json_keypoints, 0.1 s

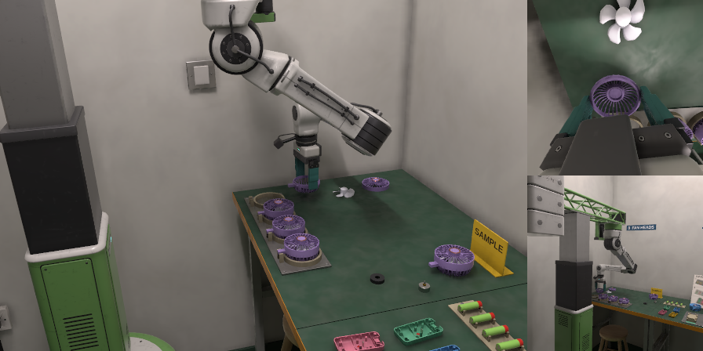R 582 294 58, 0 0 -100, 11 -99 0, 87. Base. Camera 129 -1095 672, 20 90 -38, 97 -24 -4
{"arm": {"points": [581.7, 294.0, 177.7, 576.4, 347.5, 57.8, 587.6, 241.1, 57.6]}, "base": [0.0, 0.0, 0.000]}

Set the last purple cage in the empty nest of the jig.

{"arm": {"points": [541.2, 289.4, 190.1, 537.6, 340.6, 70.0, 544.8, 237.8, 70.2]}, "base": [0.1, 0.0, 0.000]}
